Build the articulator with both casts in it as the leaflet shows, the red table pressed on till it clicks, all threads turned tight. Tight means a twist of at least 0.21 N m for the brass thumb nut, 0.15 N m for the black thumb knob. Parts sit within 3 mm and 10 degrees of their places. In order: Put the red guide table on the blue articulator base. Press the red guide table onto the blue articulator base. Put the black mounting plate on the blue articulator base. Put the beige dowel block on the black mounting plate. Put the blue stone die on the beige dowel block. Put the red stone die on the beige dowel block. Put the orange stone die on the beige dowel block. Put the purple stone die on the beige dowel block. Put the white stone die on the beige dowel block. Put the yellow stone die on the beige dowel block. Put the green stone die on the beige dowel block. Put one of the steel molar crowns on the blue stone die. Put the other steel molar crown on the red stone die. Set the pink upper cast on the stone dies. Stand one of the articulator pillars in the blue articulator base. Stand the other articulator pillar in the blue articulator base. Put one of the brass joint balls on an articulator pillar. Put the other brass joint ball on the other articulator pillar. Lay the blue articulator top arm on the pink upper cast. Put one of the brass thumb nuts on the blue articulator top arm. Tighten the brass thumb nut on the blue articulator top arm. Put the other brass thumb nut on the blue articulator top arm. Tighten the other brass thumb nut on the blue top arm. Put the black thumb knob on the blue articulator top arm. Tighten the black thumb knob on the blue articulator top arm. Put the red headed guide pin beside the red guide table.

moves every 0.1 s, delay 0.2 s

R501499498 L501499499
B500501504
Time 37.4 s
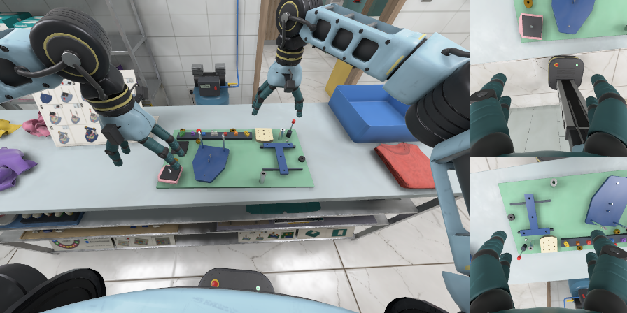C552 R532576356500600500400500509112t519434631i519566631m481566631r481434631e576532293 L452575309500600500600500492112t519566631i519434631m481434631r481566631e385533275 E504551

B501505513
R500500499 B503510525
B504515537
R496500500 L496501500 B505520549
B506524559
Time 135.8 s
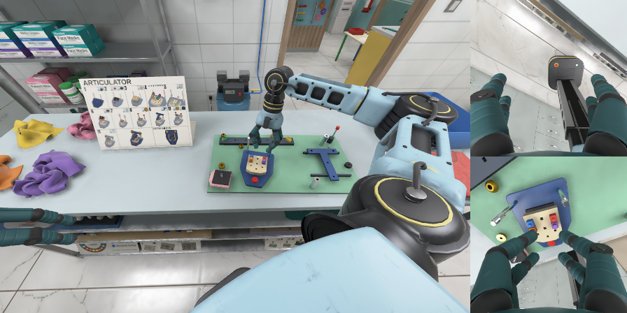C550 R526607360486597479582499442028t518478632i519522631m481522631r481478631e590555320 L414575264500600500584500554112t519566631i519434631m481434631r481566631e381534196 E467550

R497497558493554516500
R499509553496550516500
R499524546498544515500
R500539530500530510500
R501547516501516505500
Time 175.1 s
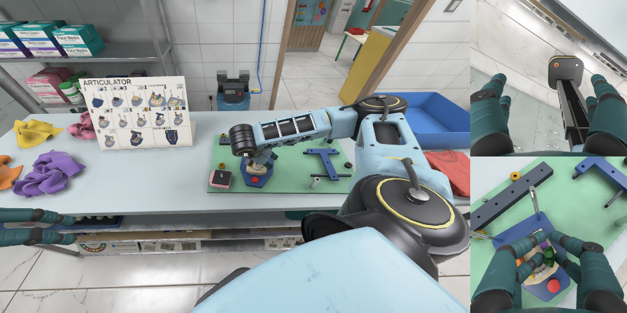C550 R530620349543581540572496430002t518491630i519509630m481515631r481486631e580559325 L414575264500600500584500554112t519566631i519434631m481434631r481566631e381533196 E467550

R501503499494500501500
R501504500495501501500t500499501i500502501m500493498r500507498
R501504500t500497501i500504502m500495498r500504498
R501504499t500497501
R500504499t501500500i500499500m500492497r500508497
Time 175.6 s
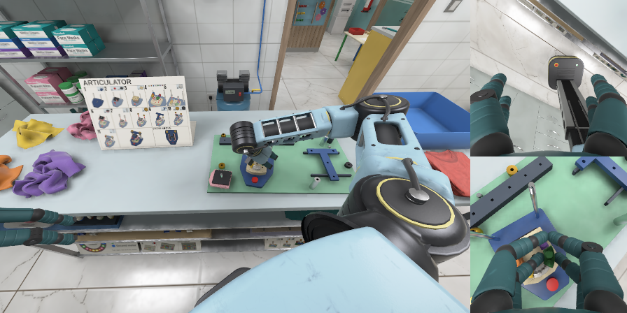C550 R530622349543583535571493430000t518492629i519507628m481515631r481486631e581559325 L414575264500600500584500554112t519566631i519434631m481434631r481566631e381533196 E467550

R500504499t500504498i500494497m500487495r500513495
R499505499t500505498i500493497r500514495
R499506499m500487495
R500506499t500499501i500502501m500493498r500507498
Rt500497502i500504502m500495499r500504499
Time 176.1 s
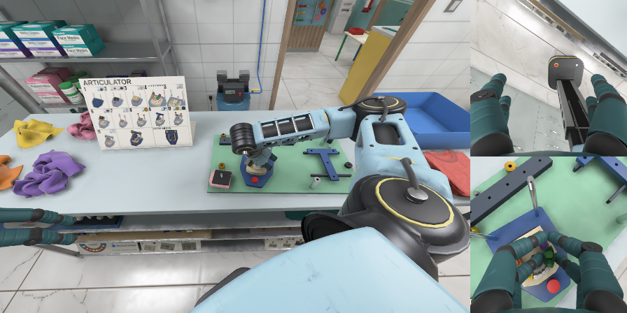C550 R529624349543583535571493430000t519493628i519506628m481515631r481486631e580560326 L414575264500600500584500554112t519566631i519434631m481434631r481566631e381533196 E467550

Rr500505498
Rt500501500i500499500m500492497r500508497
Rt500504498i500494497m500487495r500513495
Rt500505497i500493496m500486494
Ri500494497
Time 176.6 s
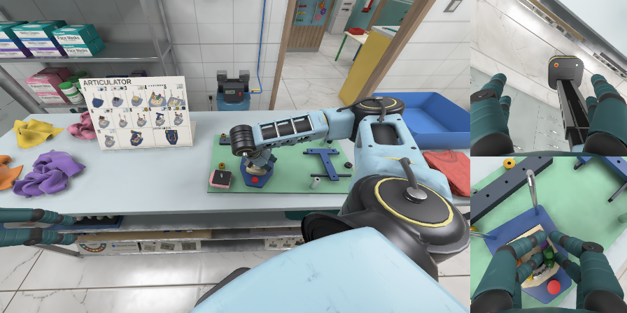C550 R529625349543583535571493430000t519492630i519507629m481515631r481486631e580560326 L414575264500600500584500554112t519566631i519434631m481434631r481566631e381534196 E467550

R500500499t500501500i500498499m500489496r500511496
R500501499t500497502i500504502m500496499r500505499
R500502499
Rm500495498r500505498
R501502500t500502499i500497499m500490496r500510496
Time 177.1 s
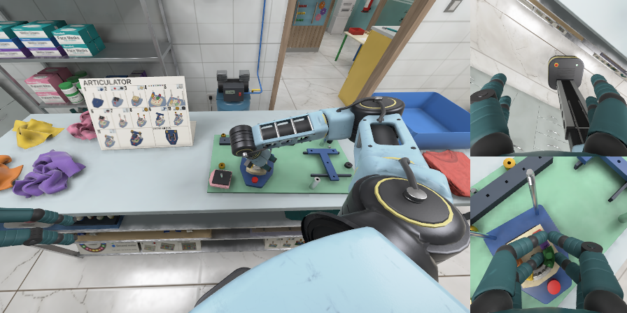C550 R529625349543583535571493430001t519491630i519508629m481515631r481486631e580560326 L414575264500600500584500554112t519566631i519434631m481434631r481566631e382534196 E467550

R501502500t500505497i500493496m500486494r500514494
Ri500493497
Rm500487495r500513495
Rt500499500i500501500m500492497r500508497
Rt500497502i500504502m500495499r500504499
hold
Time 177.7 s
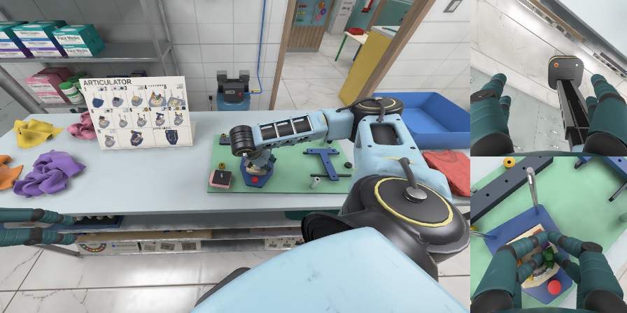C550 R529625349543583535571493430000t519493628i519506628m481515631r481487631e580560326 L414575264500600500584500554112t519566631i519434631m481434631r481566631e381534196 E467550

Rt500501500i500499500m500491497r500508497
Rt500505498i500493497m500486495r500512495
Rr500513495
R501499499
R501494499t500498501i500503501m500493498r500505499
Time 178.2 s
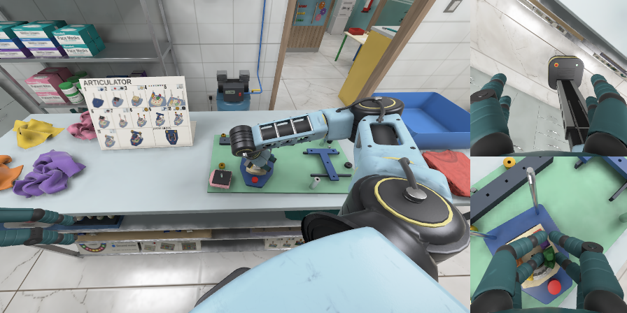C550 R529625349543583535571493430000t519493629i519506628m481515631r481487630e580560326 L414575264500600500584500554112t519566631i519434631m481434631r481566631e382534196 E467550

R501488500t500497501i500504501m500495498r500504499
R501482499
R501484499t500501500i500499500m500491497r500508497
R501494499t500505498i500493497m500486495r500513495
R500503499
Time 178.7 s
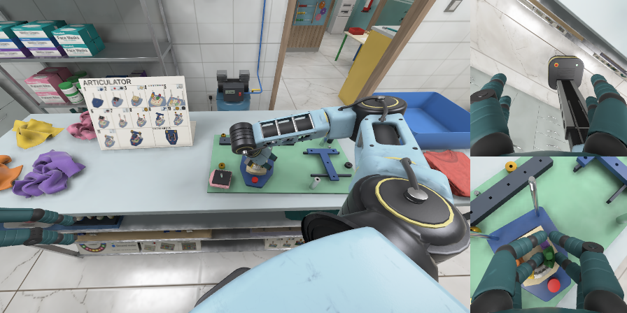C550 R529621349542583535571493430002t519490630i519509629m481515631r481486631e581559325 L414575264500600500584500554112t519566631i519434631m481434631r481566631e381533196 E467550

R500506499
Rt500498501i500502501m500494498r500506498
Rt500497501i500504501m500496498r500505498
hold
R501499499t500501499i500499500m500492497r500509497
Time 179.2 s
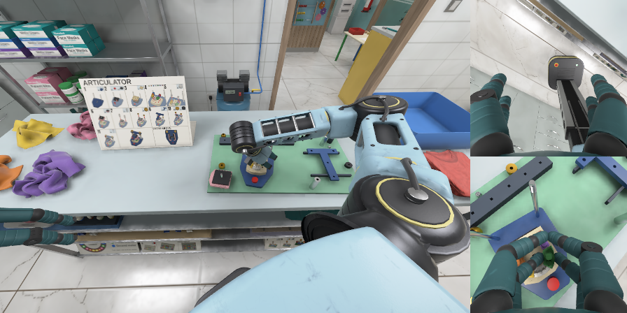C550 R529622349543583535571493430000t519492629i519507628m481515631r481486631e580559325 L414575264500600500584500554112t519566631i519434631m481434631r481566631e382533196 E467550

Rt500505498i500493498m500486495r500513495
Ri500493497
hold
Rt500499500i500501500m500492497r500508497
R501500499502499500500t500497501i500504501m500496498r500505498
R502501498506499500500
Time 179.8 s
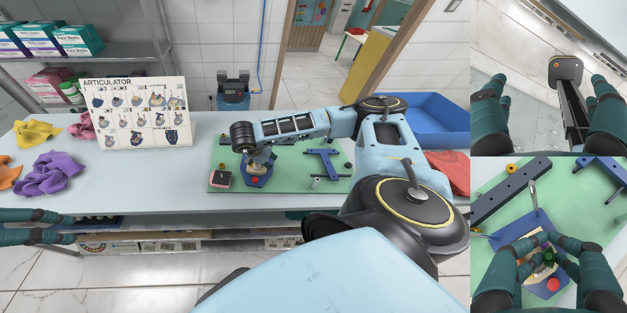C550 R529622349543583535571493430000t519493629i519506628m481514631r481486631e581559325 L414575264500600500584500554112t519566631i519434631m481434631r481566631e381533196 E467550

R502503497507499500500t500499501i500501501m500493498r500507498
R502504498t500503498i500495498m500488495r500512495
R501504499t500505498i500493497m500486495r500513495
R500504499
R500504499
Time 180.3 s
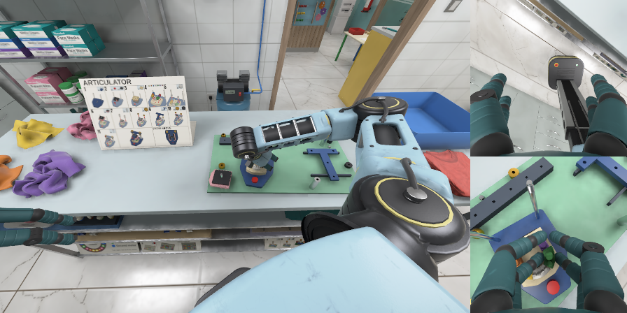C550 R530623349542581541572497431000t519492629i519507628m481515631r481486631e581560325 L414575264500600500584500554112t519566631i519434631m481434631r481566631e381534196 E467550

R499504499t500497502i500504502m500495499r500504499
R499504499
R499506499t500497501
R500506499t500502499i500497499m500490496r500510496
Rt500505497i500492496m500486494r500514494
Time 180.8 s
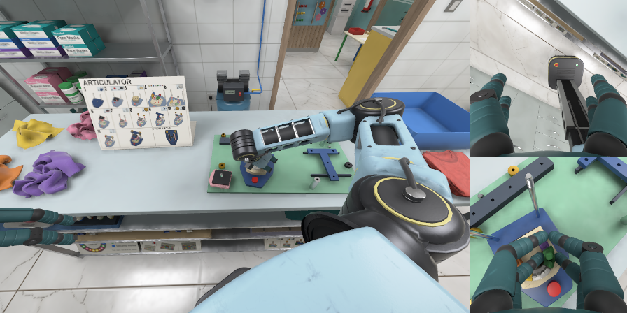C550 R529625349542581541572498430002t519491630i519509629m481515631r481486631e580561325 L414575264500600500584500554112t519566631i519434631m481434631r481566631e381533196 E467550

hold
Ri500495498m500487495r500513495
Rt500497502i500504502m500495499r500504499
hold
Rt500497501
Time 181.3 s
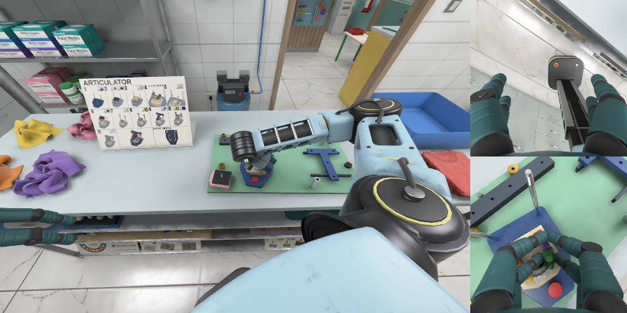C550 R529625349542581541572498430000t519493628i519506628m481515631r481487631e580561326 L414576264500600500584500554112t519566631i519434631m481434631r481566631e381534196 E467550

Rt500500499i500499500m500492498r500507498
R501502499t500504498i500494497m500487495r500512496
R501497499t500505498i500493496m500486494r500513495
R501491499i500494497e500493501
R501484500t500501500i500499500m500491497r500509497
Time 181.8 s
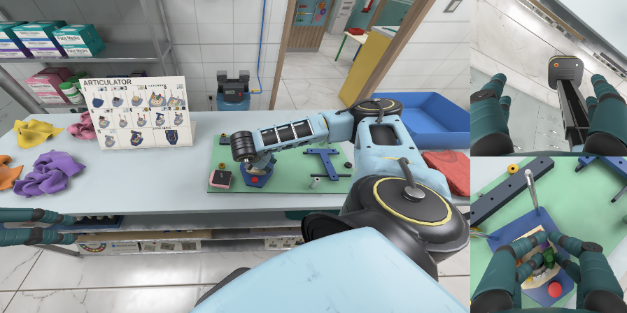C550 R529625349542581541572498430000t519493629i519506628m481515631r481486631e580561326 L414576264500600500584500554112t519566631i519434631m481434631r481566631e381534196 E467550

R500481499t500497502i500504502m500496499r500505499
R500489498t500497501
R500499498t500499500i500501500m500493497r500507497
R500504499t500504498i500495498m500488495r500512495
R501504500t500505498i500493497m500486495r500514495
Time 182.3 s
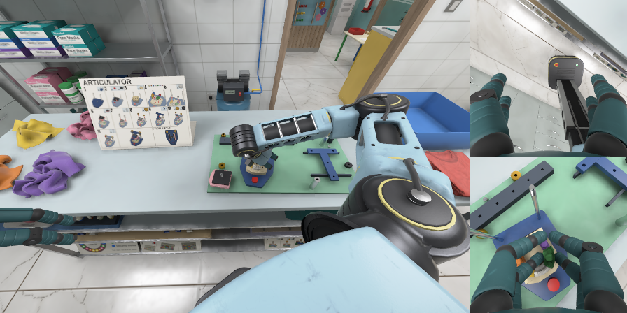C550 R529620348542581541572498431002t519490630i519509629m481515631r481486631e581559326 L414575264500600500584500554112t519566631i519434631m481434631r481566631e381533196 E467550

Rm500487495r500513495
R501500499t500501500i500499500m500491497r500509497
Rt500497501i500504501m500495498r500504498
hold
hold
R501501499t500502499i500497498m500490496r500510496
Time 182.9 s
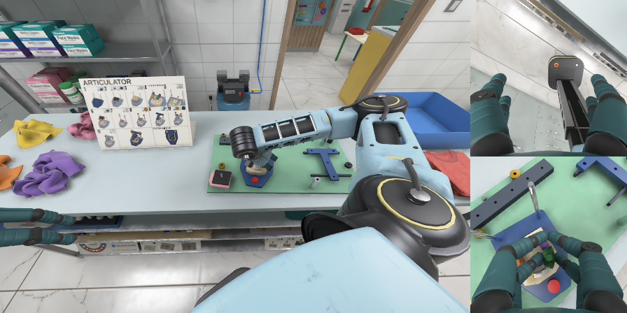C550 R529621348542581541572498431000t519492629i519507629m481515631r481486631e580559326 L414575264500600500584500554112t519566631i519434631m481434631r481566631e381533196 E467550

R502502499501500501500t500505498i500492497m500487495r500514495
R502503499m500487495
R501504498i500495498
R500504499t500497502i500504502m500495499r500504499
R500504499t500497502
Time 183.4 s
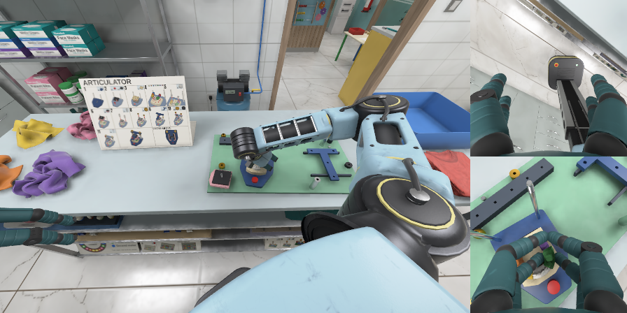C550 R530623348542581542572499430000t519493629i519505628m481515631r481486631e581559325 L414575264500600500584500554112t519566631i519434631m481434631r481566631e381533196 E467550

R500504499t500498501
R499504499t500502499i500498499m500490497r500509497
R499505499t500505497i500493496m500486494r500514494
R500506499
R500505499
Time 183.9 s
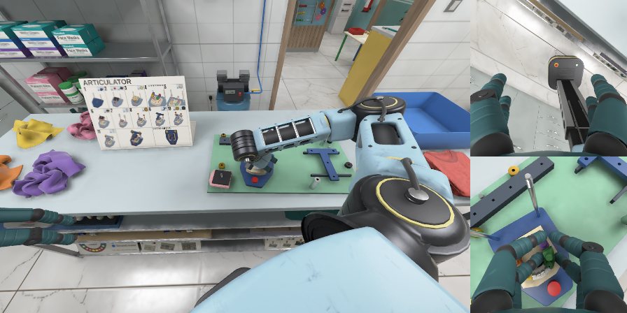C550 R529625348542581542572499430000t519492629i519507628m481515631r481486631e580560326 L414575264500600500584500554112t519566631i519434631m481434631r481566631e381533196 E467550

Rt500500501i500499500m500491496r500509496
Rt500497502i500504502m500495499r500504499
Rt500497501
Rt500499500i500501501m500493498r500506498
Rt500504498i500495498m500488495r500511496
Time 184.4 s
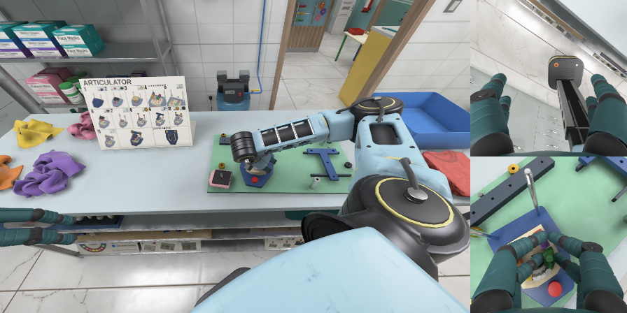C550 R529625349542581542572499430001t519491630i519508629m481515631r481486631e580560326 L414575264500600500584500554112t519566631i519434631m481434631r481566631e381534196 E467550

Rt500505498i500493497m500487495r500513495
hold
Rt500502499i500497498m500488495r500512496
Rt500497501i500504501m500495498r500504499
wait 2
Rt500502499i500497499m500490497r500509497
Rt500505498i500493497m500486495r500513495
hold
Ri500495498
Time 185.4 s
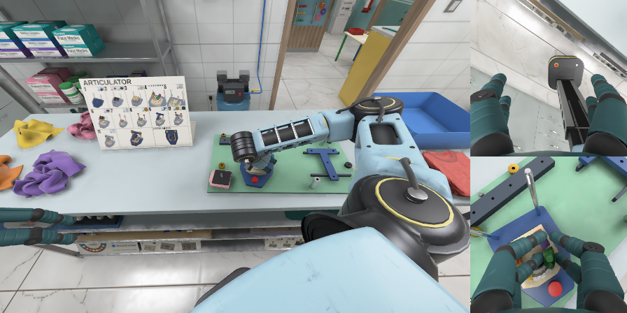C550 R529625349542581542572499430000t519492629i519507628m481515631r481486630e580560326 L414575264500600500584500554112t519566631i519434631m481434631r481566631e381534196 E467550

Rt500499500i500501500m500492497r500508497
Rt500497501i500504502m500495499r500504499
hold
Rt500500501i500500501m500493498r500507498
Rt500504499i500494498m500488496r500512496
Rt500505498i500493497m500486495r500513495
Ri500494497
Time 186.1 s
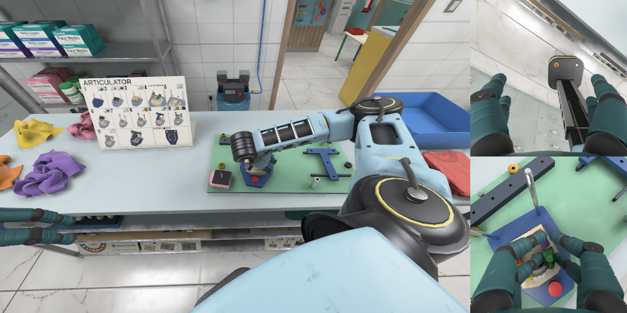C550 R529625349542581542572499430000t519492630i519507629m481515631r481486630e580560326 L414575264500600500584500554112t519566631i519434631m481434631r481566631e381534196 E467550

Rt500500499i500499499m500490496r500509497
R501500499t500497501i500504501m500495498r500504499
hold
R501499499t500499501i500501501m500493498r500506498
Rt500503499i500495498m500488496r500511496
Rt500505498i500493497m500486495r500513495
hold
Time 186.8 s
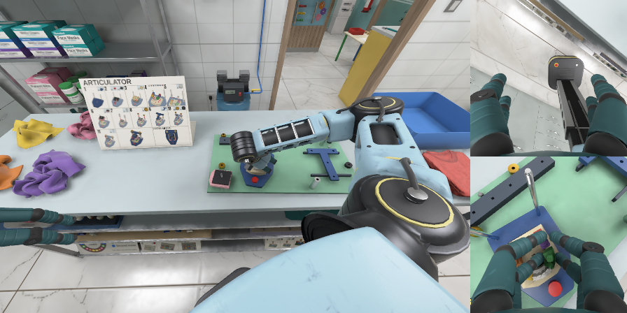C550 R529625348542581542572499431002t519491630i519508629m481515631r481486631e580560326 L414575264500600500584500554112t519566631i519434631m481434631r481566631e382533196 E467550

R500500499
Rt500497501i500504502m500495499r500504499
hold
Rt500495501i500506502m500497499r500502499
Rt500493502i500508502m500500499r500499500
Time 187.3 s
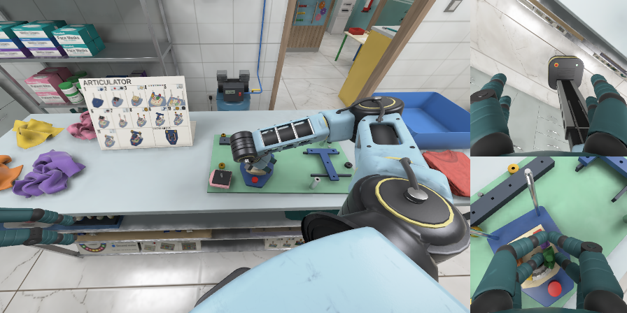C550 R529625348542581542572499430000t519492629i519507628m481515631r481486631e580560326 L414575264500600500584500554112t519566631i519434631m481434631r481566631e381533196 E467550

Rt500493501i500509501m500502499r500496500
Rt500494501i500507501m500502500
Rm500502500r500496500
Rm500501500
Rr500497501
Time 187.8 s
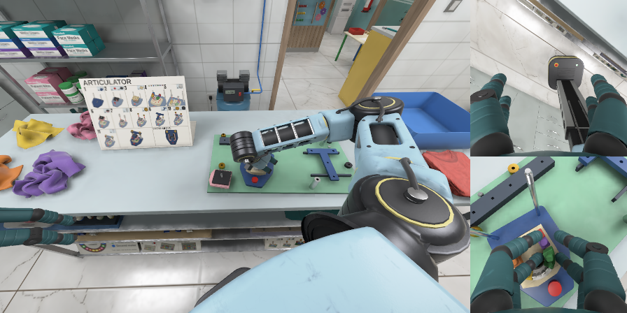C550 R529625348542581542572499431018t519483631i519517631m481517631r481484631e580560326 L414575264500600500584500554112t519566631i519434631m481434631r481566631e381533196 E467550

hold
hold
R501498499501500500500
R500496498502499499500
R500494498503499499500
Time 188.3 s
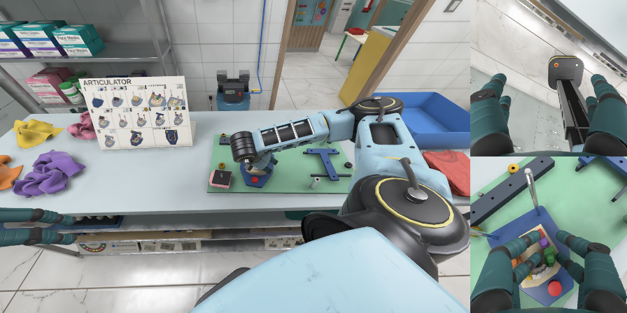C550 R529625348542581542572499431019t519482631i519518631m481518631r481482631e580560326 L414575264500600500584500554112t519566631i519434631m481434631r481566631e381533196 E467550

R500494497503499499500r500501500
hold
hold
hold
hold
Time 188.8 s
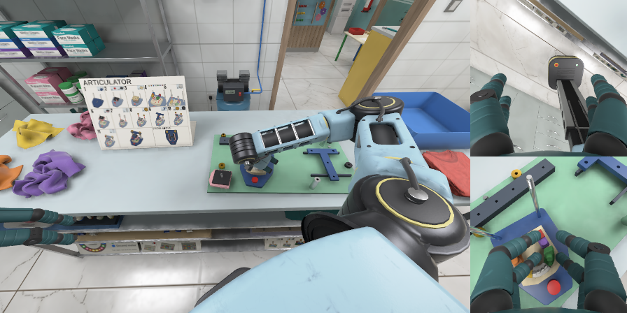C550 R529623348542579545573500431019t519482631i519518631m481518631r481482631e580560326 L414575264500600500584500554112t519566631i519434631m481434631r481566631e381533196 E467550

Rt500505500i500496500m500496500r500506500
hold
Rt500505500i500496500m500496500
Rt500505500i500496500m500501500r500501499
Ri500496500r500500499
Rt500502499i500496499m500494498r500507498
Rt500504498i500493497m500488496r500512496
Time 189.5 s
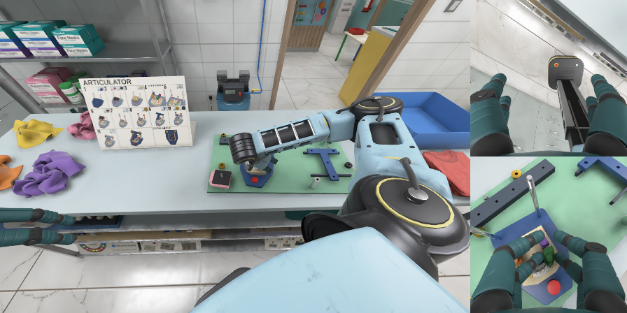C550 R529623348542579545573500431008t519489631i519513631m481517631r481485632e580560326 L414575264500600500584500554112t519566631i519434631m481434631r481566631e382533196 E467550

Rt500505496i500490495m500485494r500515494
Rt500505497m500486495
Ri500495497
Rt500497502i500504502m500495499r500505499
hold
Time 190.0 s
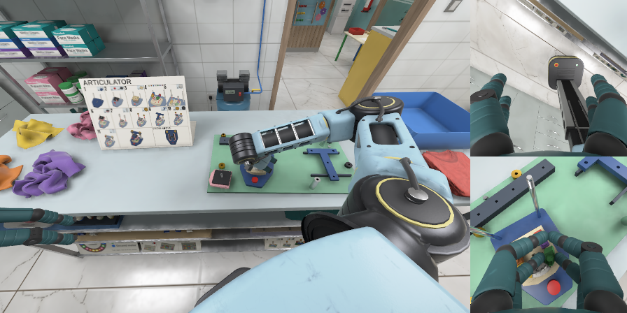C550 R529623348542579545573500431000t519493628i519506628m481516631r481487631e580560326 L414575264500600500584500554112t519566631i519434631m481434631r481566631e381533196 E467550

Rr500505498
Rt500502499i500498499m500490496r500510496
Rt500505498i500493497m500486495r500515494
Rm500486494r500514494
hold
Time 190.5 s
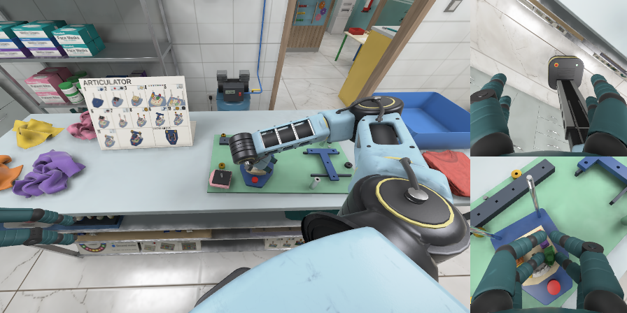C550 R529623348542579545573500431001t519491630i519508629m481516631r481487631e580560326 L414575264500600500584500554112t519566631i519434631m481434631r481566631e381533196 E467550

Rt500499500i500500499m500490497r500510497
Rt500497501i500504501m500495498r500505498
hold
Rt500499500i500501500m500493497r500508497
Rt500503499i500495498m500487496r500513495
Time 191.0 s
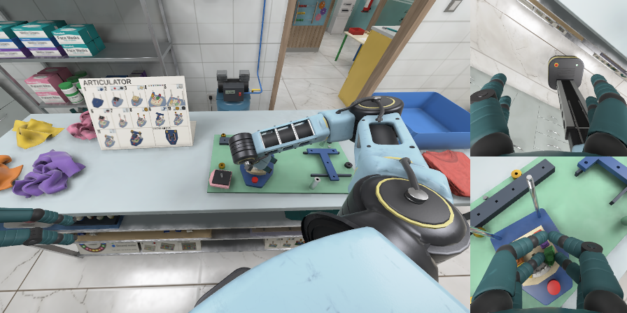C550 R529623348542579545573500431001t519491630i519508629m481516631r481487631e580560326 L414575264500600500584500554112t519566631i519434631m481434631r481566631e381533196 E467550

Rt500505498i500493497m500486495r500514494
hold
hold
Rt500497501i500504502m500495498r500505498
hold
hold
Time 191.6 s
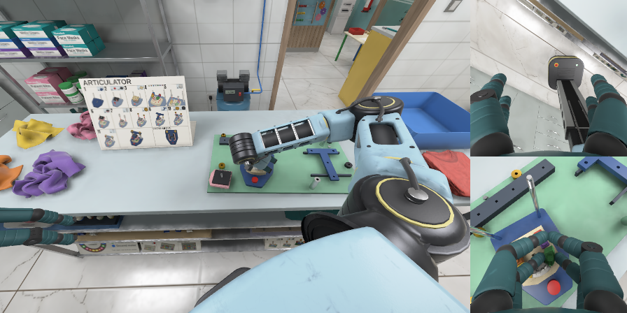C550 R529623348542579545573500431000t519493629i519506628m481516631r481487631e580560326 L414575264500600500584500554112t519566631i519434631m481434631r481566631e381533196 E467550

Rt500502499i500498499m500490496r500510496
Rt500505498i500493497m500486495r500514494
Rm500486495
hold
Rt500499500i500499500m500490497r500510496
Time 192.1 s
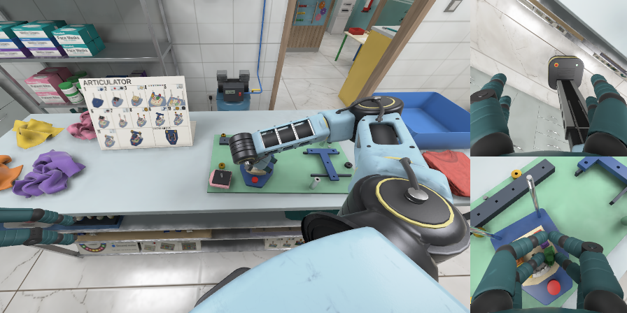C550 R529623348542579545573500431000t519493629i519506628m481515631r481487631e580560326 L414575264500600500584500554112t519566631i519434631m481434631r481566631e381533196 E467550

Rt500497501i500504501m500495498r500505498
hold
Rt500499500i500501500m500493497r500508497
Rt500503499i500495498m500487496r500513495
Rt500505498i500493497m500486495r500514494
hold
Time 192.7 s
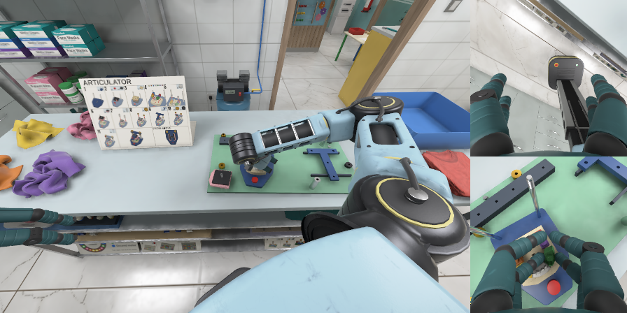C550 R529623348542579545573500431002t519491629i519509629m481516631r481487631e580560326 L414575264500600500584500554112t519566631i519434631m481434631r481566631e381533196 E467550

hold
Rt500497502i500504502m500495499r500505499
hold
Rt500497501r500506498
Rt500502499i500498499m500490496r500511496
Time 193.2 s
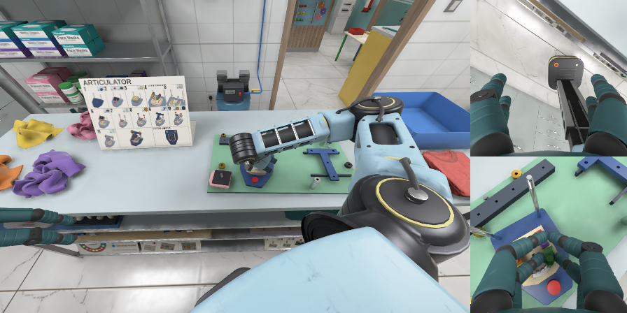C550 R529623348542579545573500431001t519491630i519508629m481516631r481486631e580560326 L414575264500600500584500554112t519566631i519434631m481434631r481566631e381533196 E467550

Rt500505498i500493497m500486495r500515494
Rt500505498r500514494
Rm500486495
Rt500499500i500500499m500490497r500510496
Rt500497501i500504501m500495498r500505498
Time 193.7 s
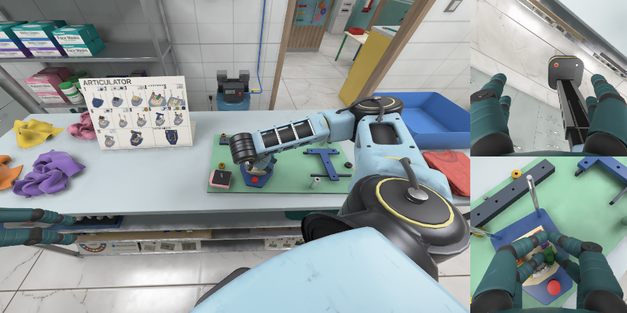C550 R529623348542579545573500431000t519493629i519506628m481516631r481487631e580560326 L414575264500600500584500554112t519566631i519434631m481434631r481566631e381533196 E467550

hold
Rt500499500i500501501m500492497r500507497
Rt500503498i500495498m500487495r500513495
Rt500505498i500493497m500486495r500514494
hold
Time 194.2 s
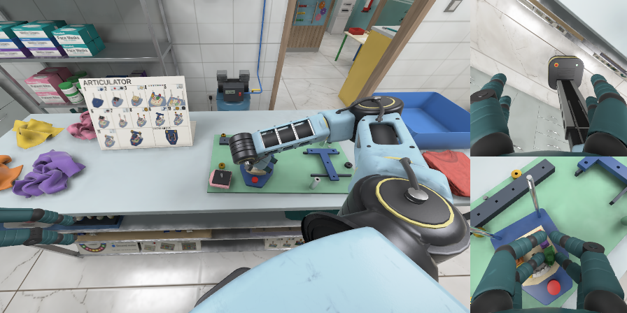C550 R529623348542579545573500431001t519491629i519508629m481516631r481487631e580560326 L414575264500600500584500554112t519566631i519434631m481434631r481566631e381533196 E467550

Rm500486495
Rt500497501i500504502m500495498r500505498
hold
Rt500497501
Rt500501500i500498499m500490497r500510496
Rt500505498i500493497m500486495r500514494
hold
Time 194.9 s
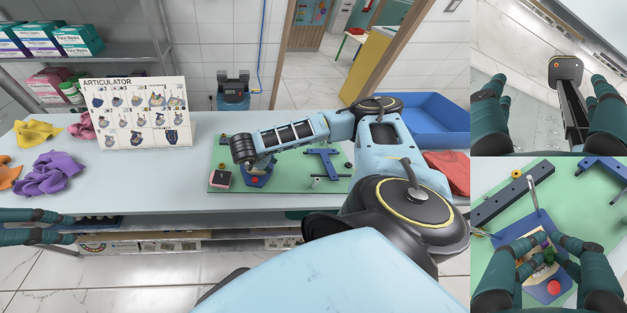C550 R529623348542579545573500431003t519490629i519509629m481516631r481487631e580560326 L414575264500600500584500554112t519566631i519434631m481434631r481566631e381533196 E467550

hold
Rt500498501i500503501m500493498r500507498
Rt500497501i500504501m500495498r500505498
hold
Rt500501500i500499500m500492497r500509497
Rt500504498i500494497m500486495r500514494
Rt500505498i500493497
hold
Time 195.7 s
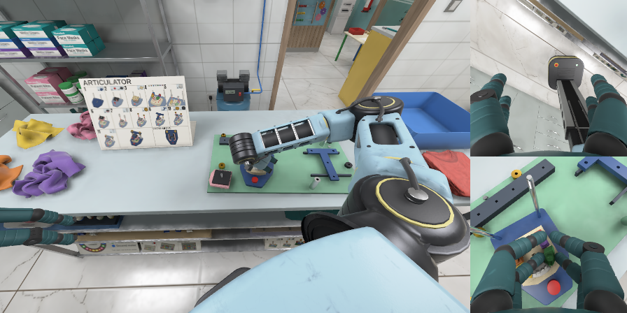C550 R529623348542579545573500431001t519491629i519508629m481516631r481487631e580560326 L414575264500600500584500554112t519566631i519434631m481434631r481566631e381533196 E467550

R501496499t500501500i500499500m500489496r500511496
R501490499t500497502i500504502m500495499r500505499
R500483499
R500478499t500498501i500502501m500493498r500507498
R500475499t500503498i500495498m500488495r500512495
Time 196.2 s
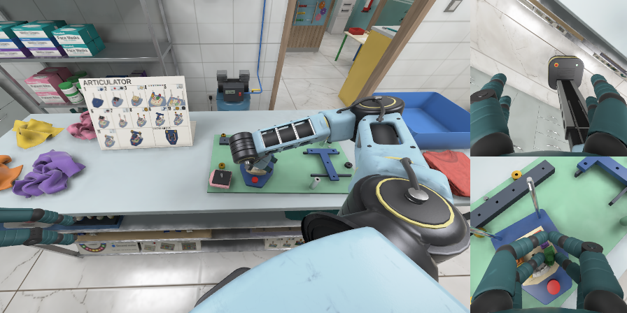C550 R529621348542579545573500431000t519492629i519508629m481516631r481487631e580559325 L414575264500600500584500554112t519566631i519434631m481434631r481566631e381533196 E467550

R501474500t500505498i500493497m500486495r500514494
R501474500r500514494
R501474500m500486495
R503472502499500500500t500497501i500504501m500494498r500506498
R506469506498499502500m500495498r500505498
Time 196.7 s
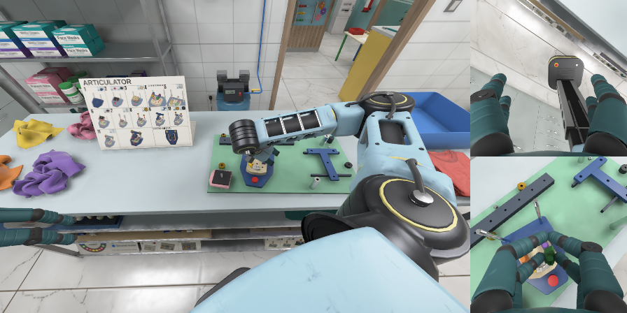C550 R529611348542579545573500431000t519493629i519506628m481516631r481487631e582556325 L414575264500600500584500554112t519566631i519434631m481434631r481566631e381533196 E467550

R515473516494498505500
R527484532489496509500t500501499i500498499m500490496r500510496
R539497547484495513500t500505498i500493497m500486495r500514494
R547509557481494516500
R550516561480493517500t500503499m500486495
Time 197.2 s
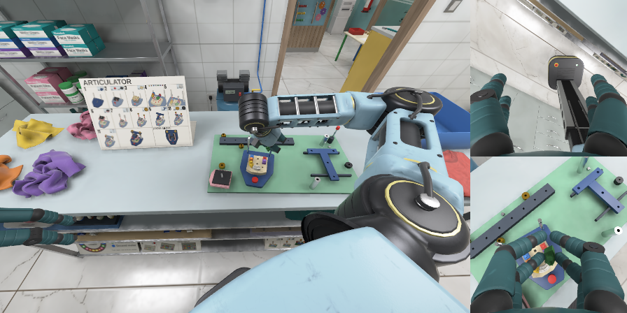C550 R535601355535586538575499434001t519491629i519508629m481516631r481487631e593553317 L414575264500600500584500554112t519566631i519434631m481434631r481566631e382534196 E467550

R551521563479492517500t500501500i500499500m500489496r500511496
R550524563479492517500t500497501i500504502m500495498r500505498
R548527561480493516500
R542533553482494513500t500498501i500502501m500493498r500507498e467506529
R532542540487496510500t500503499i500495498m500488496r500512495e463509528
